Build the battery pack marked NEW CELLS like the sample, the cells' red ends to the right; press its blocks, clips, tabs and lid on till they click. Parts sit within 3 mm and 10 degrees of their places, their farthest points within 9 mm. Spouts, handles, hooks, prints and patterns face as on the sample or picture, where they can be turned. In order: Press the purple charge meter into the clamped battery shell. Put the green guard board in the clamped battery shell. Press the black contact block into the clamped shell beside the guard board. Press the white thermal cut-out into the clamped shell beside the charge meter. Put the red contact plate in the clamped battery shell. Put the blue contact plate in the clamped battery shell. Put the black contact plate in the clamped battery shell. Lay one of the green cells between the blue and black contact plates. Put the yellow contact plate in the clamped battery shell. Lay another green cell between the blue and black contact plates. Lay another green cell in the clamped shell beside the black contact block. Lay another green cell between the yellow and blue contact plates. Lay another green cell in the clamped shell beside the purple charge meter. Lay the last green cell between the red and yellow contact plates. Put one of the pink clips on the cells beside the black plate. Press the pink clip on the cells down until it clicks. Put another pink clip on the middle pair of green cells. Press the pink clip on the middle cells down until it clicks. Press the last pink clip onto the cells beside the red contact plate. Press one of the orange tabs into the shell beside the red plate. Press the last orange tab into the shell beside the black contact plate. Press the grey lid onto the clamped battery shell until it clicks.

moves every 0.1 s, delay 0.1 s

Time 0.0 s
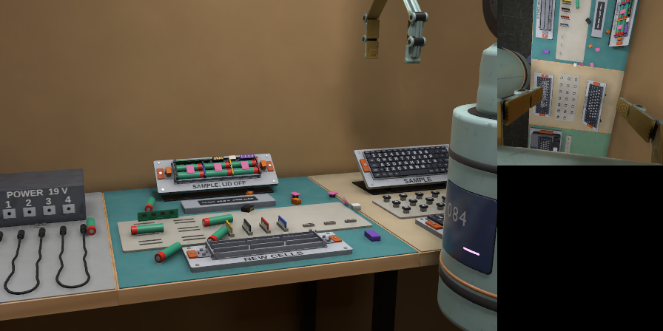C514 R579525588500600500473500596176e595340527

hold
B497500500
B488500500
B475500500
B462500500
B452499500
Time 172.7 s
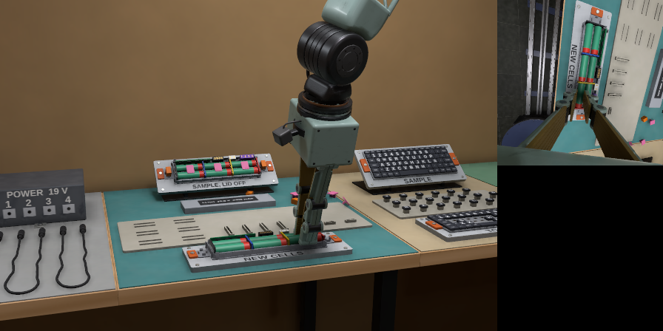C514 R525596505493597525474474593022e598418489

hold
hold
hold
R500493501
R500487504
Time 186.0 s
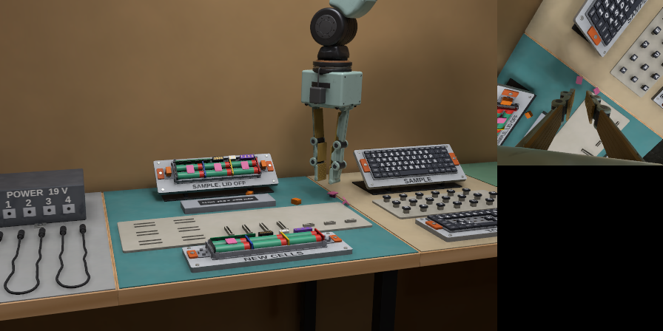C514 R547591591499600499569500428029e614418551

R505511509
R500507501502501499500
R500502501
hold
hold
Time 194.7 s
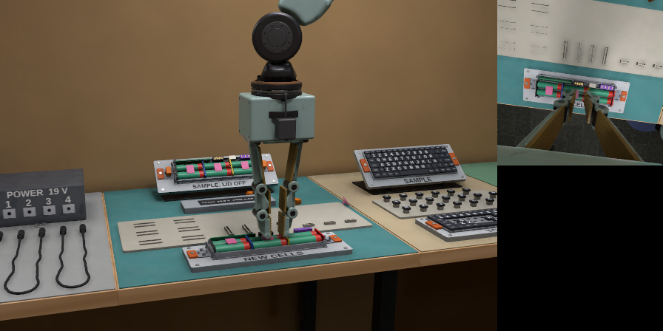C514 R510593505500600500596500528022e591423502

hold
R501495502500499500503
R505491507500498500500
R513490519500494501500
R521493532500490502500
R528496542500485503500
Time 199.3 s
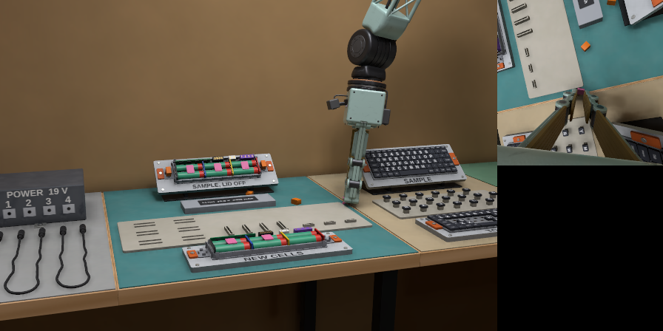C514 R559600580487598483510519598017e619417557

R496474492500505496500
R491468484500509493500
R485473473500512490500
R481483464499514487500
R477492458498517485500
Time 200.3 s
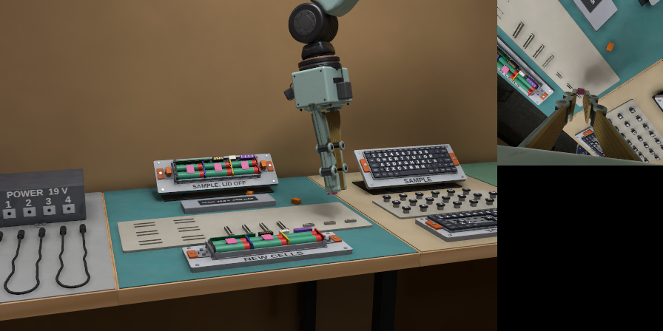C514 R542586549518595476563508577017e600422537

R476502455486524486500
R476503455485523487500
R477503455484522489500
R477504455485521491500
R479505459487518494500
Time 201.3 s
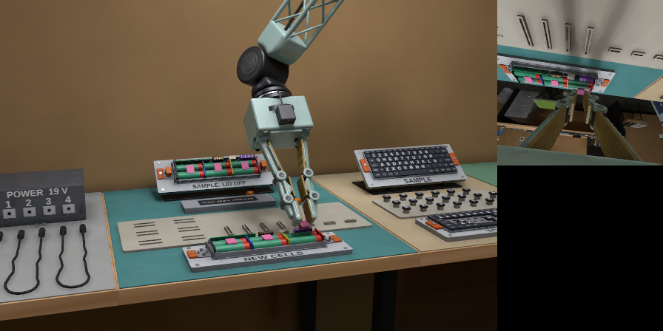C514 R523591511520573434596499528017e580442540

hold
hold
hold
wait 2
R500501500
R500503499
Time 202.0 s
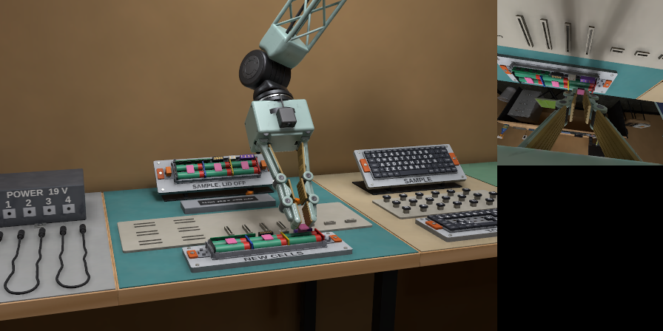C514 R523591511519573434596500528017e581442540

R500506499
R500509500
R500509500
R500508499
R501504499500500500500
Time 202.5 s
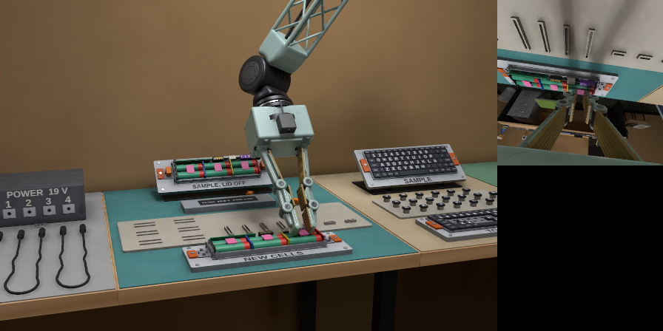C514 R523594511519572434596500528017e579444541

hold
R500501499
R500499499
hold
hold
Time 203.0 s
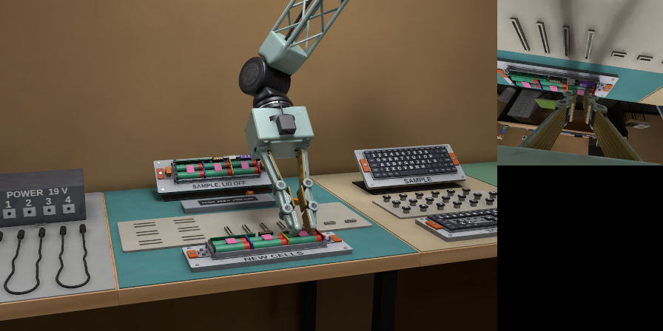C514 R523595511519573434596500528017e579444540

R500500500
hold
hold
hold
R500500500500500500510
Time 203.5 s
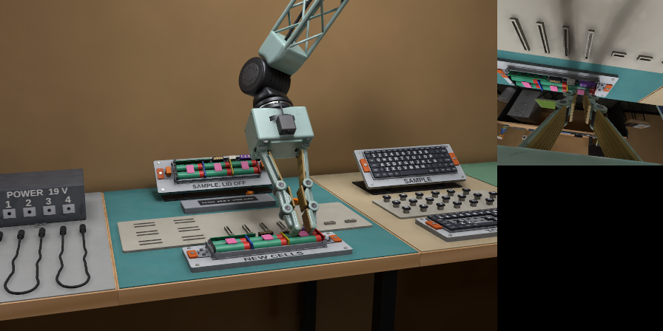C514 R523595511519572434596500528017e579444541

R500500500500500500507
hold
hold
hold
hold
R500493500500500500504
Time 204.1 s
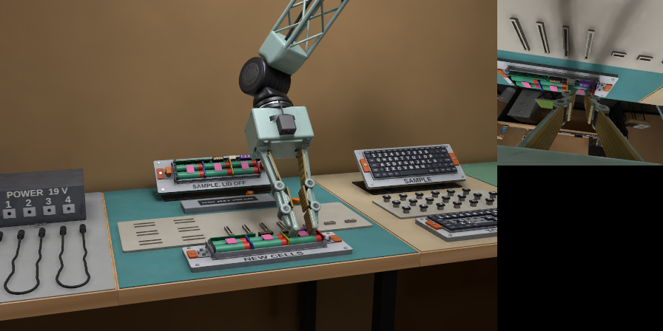C514 R523595511519572434596500528024e579444541

R500486503500499501500
R502485517501494508500
R503489532501489515500
R504492541501483522500
R503496543502479526500
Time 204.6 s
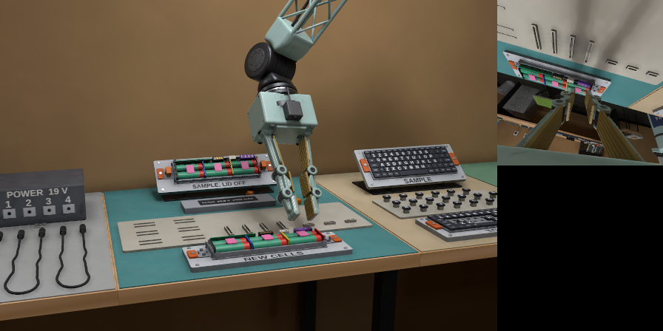C514 R524589523514576437589519542028e586438544

R504498542504476527500
R504499541506475527500
R504499539508474527500
R503500538509473526500
R504499537511472525500
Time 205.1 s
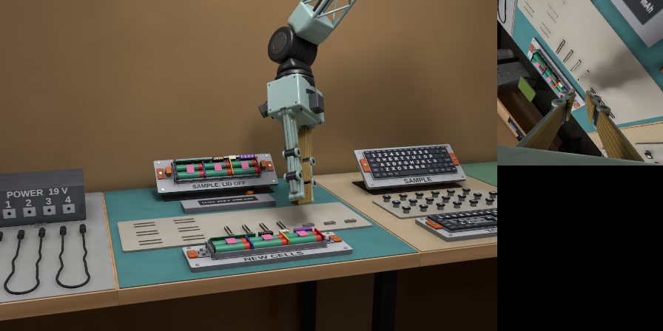C514 R526588546499585448536549579028e597430551

R504500537512471524500
R504498536513470523500
R503499537514470522500
R503499538515470520500
R504500539516470518500
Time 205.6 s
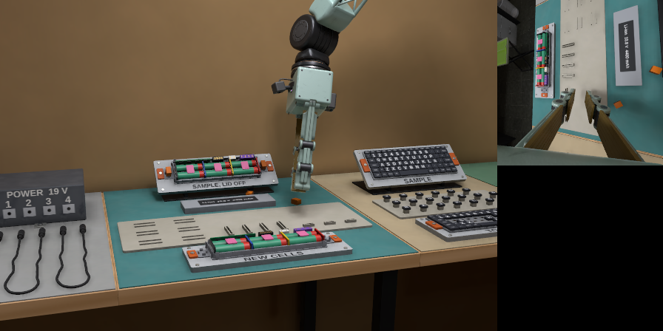C514 R527587564487592462476534591028e607424553

R503503540516471516500
R503506540516473514500
R503512535514478511500
R502516527511484507500
R501516515507490504500
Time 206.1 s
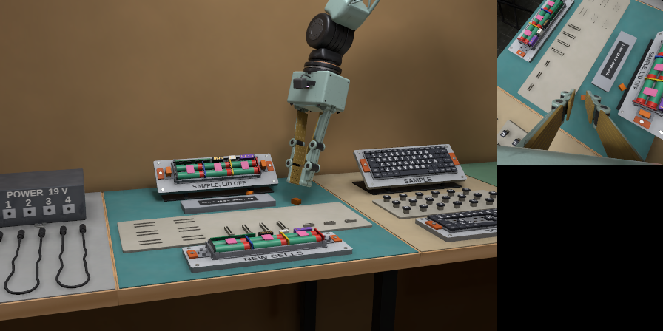C514 R529592583479595476433504574028e611423558

R500512505504495502500
R501507501
R500503500
hold
hold
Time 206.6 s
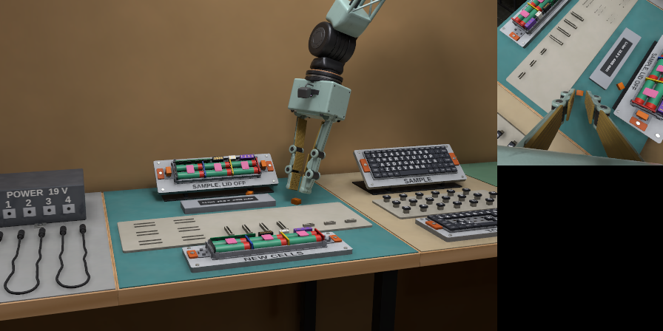C514 R529595584478595478430500571028e610425559

hold
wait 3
R500506500500500500503
R501512500500501500500
R501515500
R500511500
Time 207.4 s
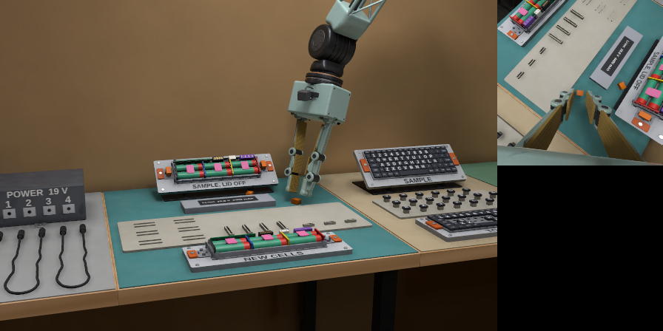C514 R529599584478595478430500572031e608427560

R499506500
R500503500
hold
hold
R500499500500500500484
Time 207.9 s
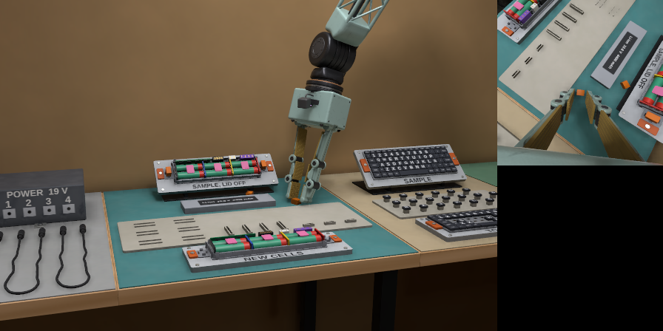C514 R529601584478595478430500572031e607428561

hold
R500500500
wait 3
R500500500500500500495
hold
hold
R500494500
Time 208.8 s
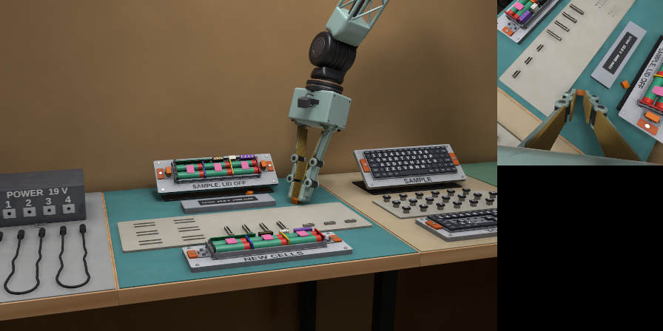C514 R529601584478595478430500572019e607427561

R499488498499499498500
R497484490495497490500
R495485482491495481500
R495489477492494472500
R495494476496495467500
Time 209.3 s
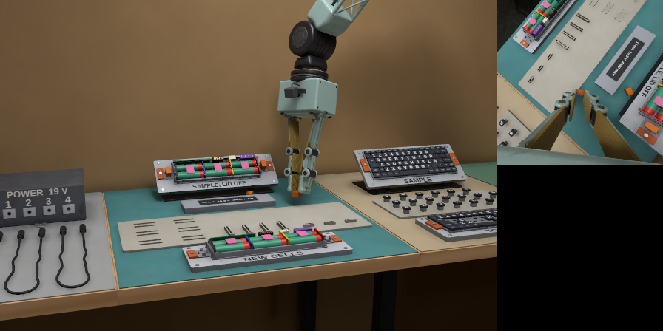C514 R528593578501595469429522567019e599432558

R495499475502496465500
R495502474510497464500
R495503473517497465500
R495504473523497467500
R496505473528498469500
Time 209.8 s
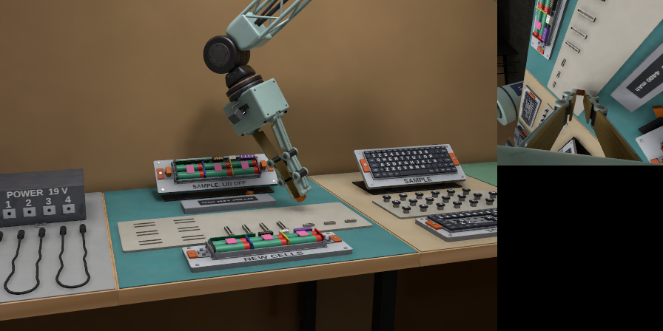C514 R525593565556582489449545573019e569457542

R497506471533498473500
R498506471536497477500
R499506471536496482500
R499508474532496487500
R500509479525497492500
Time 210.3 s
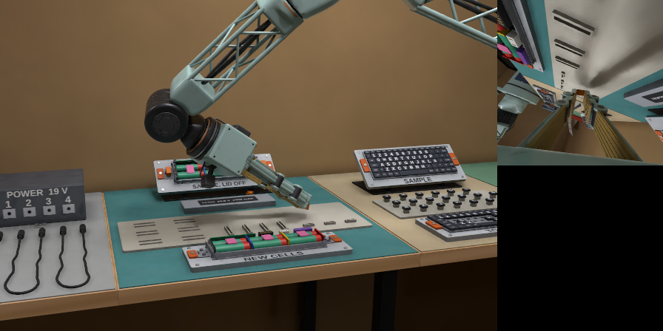C514 R524596550580551532457512590019e549481513

R501510486516498495500
R501510494507499498500
R500508498
R500504500
hold
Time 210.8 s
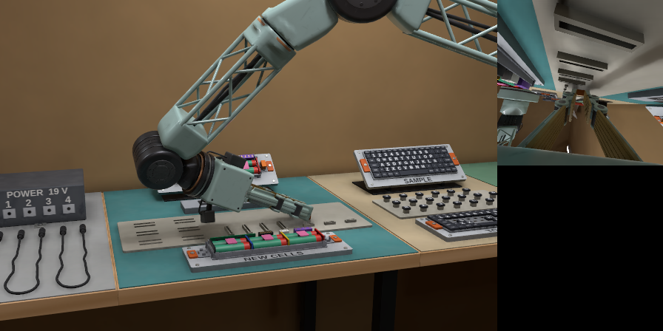C514 R524600547581542540456500590019e545488507

hold
R500500500500500500510
hold
R500500500
hold
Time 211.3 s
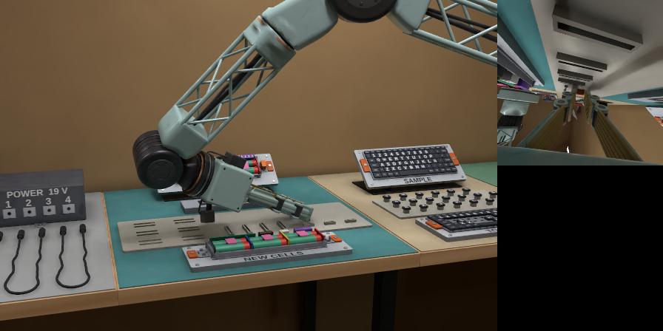C514 R524600547581542540456500590029e545488507

hold
hold
R500498500498500504500
R501496500496500509500
R502493501493500515500
R502493501491500519500
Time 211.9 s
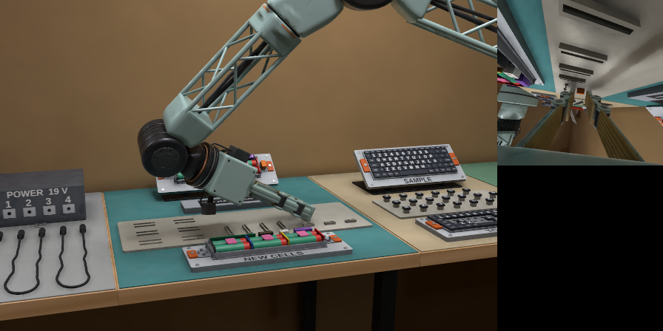C514 R525599547576553538455500590029e550478508

R503491501489501522500
R503492501488501524500
R503492502488501524500
R503492501488500524500
R503492502488500525500
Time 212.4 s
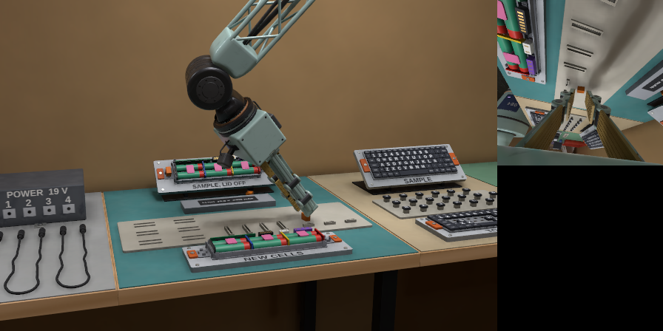C514 R526596548549583525455499590029e571445514

R505492503487501526500
R506493503486501526500
R507495503486500525500
R507496503488500523500
R506499504491500516500
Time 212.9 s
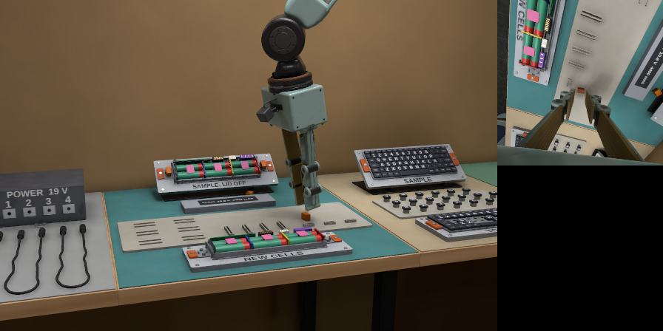C514 R530593549508600505456499590029e598421524

R505501504495501509500
hold
R501501500
hold
R500501500
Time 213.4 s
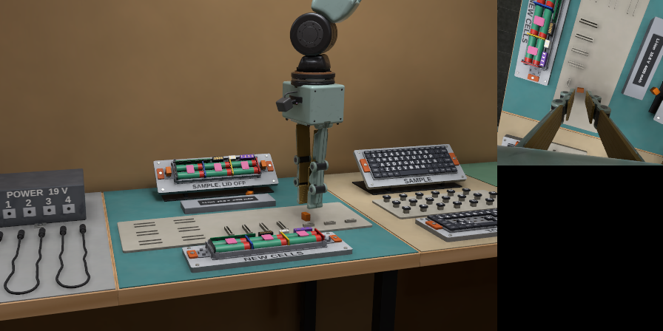C514 R531593550500600500456500590029e603418527

hold
hold
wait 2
R500506500500499500500
R500512500
R500515500500499500500
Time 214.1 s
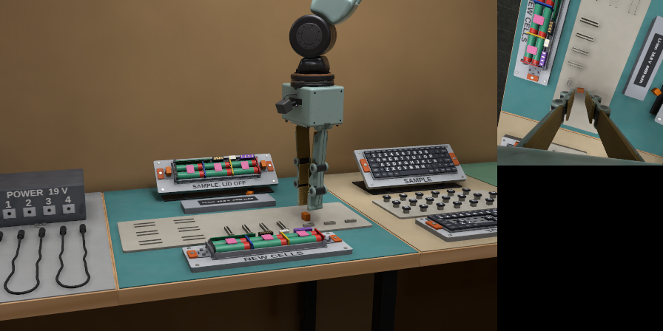C514 R531596550501600500456500590029e601419527

R500512500
R499507500
hold
hold
hold
R501500500500500500481
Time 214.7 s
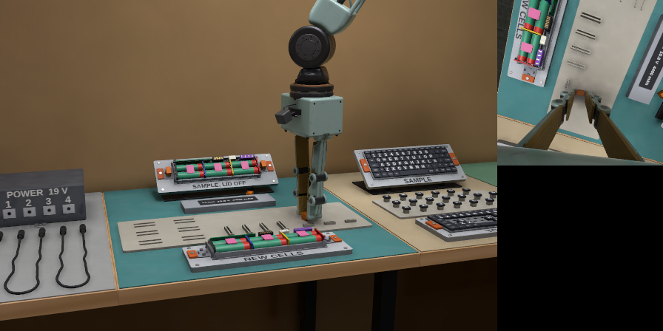C514 R531599550500600500455500589029e599421528

hold
hold
hold
hold
hold
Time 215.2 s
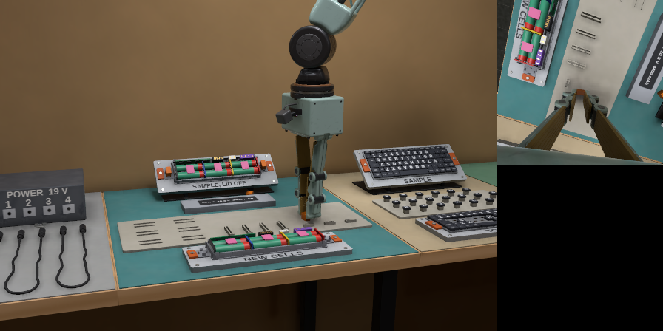C514 R531599550500600500455500589019e599421528

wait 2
R500495500
R500489498
R502483487500502500500
R504481474500504500500
R507485461500506500500
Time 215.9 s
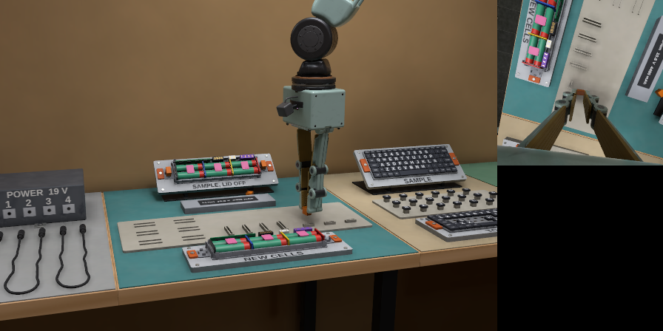C514 R532593545500600501458499591019e603417524

R509493453500507500500
R509498450499508500500
R509501452498508499500
R508503460498506499500
R506505469498504499500
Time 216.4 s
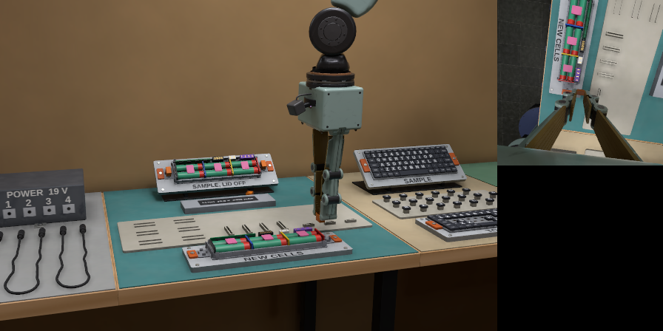C514 R536592520500600502470498595019e607412509

R504507481
R502508492
R500505498498500500500
hold
R500500500
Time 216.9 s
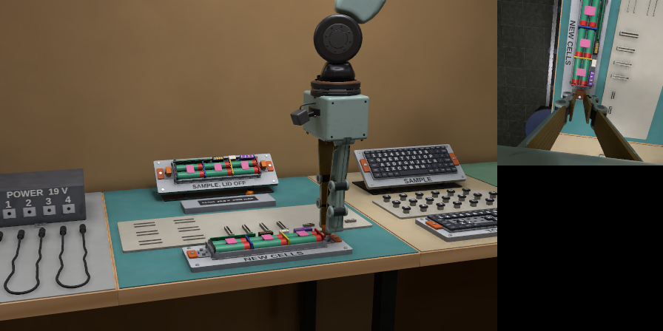C514 R538594515500600500472500596019e605413507

hold
hold
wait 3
R500501500
R500503500
R500506500
